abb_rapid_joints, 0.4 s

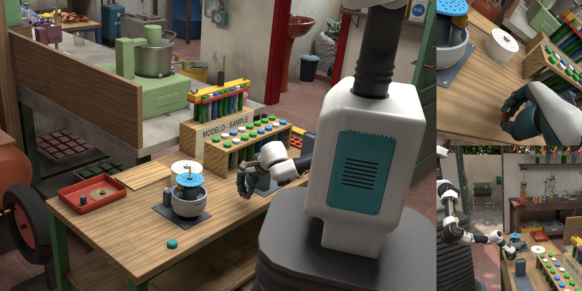R joints -38 54 107 3 -50 82, 286 -501 52, 0 0 -100, 74 -67 0, 9, tips 15 34 124, 24 58 126, 6 58 125, -9 41 57, -21 41 52. Torso joints 447. Base. Camera 42 842 881, 23 -87 -43, -96 -28 6
MoveAbsJ [-38.3,54.0,107.4,3.4,-49.8,81.7], vmax, fine, tool0;
g_MoveTo 9.0;
Set_thumb [14.9,33.9,124.3];
Set_index [24.2,57.7,125.7];
Set_middle [5.9,58.1,124.7];
Set_ring [-9.5,40.6,57.3];
Set_little [-21.3,40.6,51.7];
Set_torso [447.2];
Set_base [0.0,0.0,0.0];

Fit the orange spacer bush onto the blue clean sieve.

MoveAbsJ [-26.1,55.4,121.1,12.1,-71.4,75.3], vmax, fine, tool0;
g_MoveTo 0.0;
Set_thumb [15.9,46.9,120.3];
Set_index [22.2,49.8,122.7];
Set_middle [5.9,53.1,122.7];
Set_ring [-10.5,41.6,56.4];
Set_little [-21.0,40.8,51.3];
Set_base [-0.2,0.1,0.0];
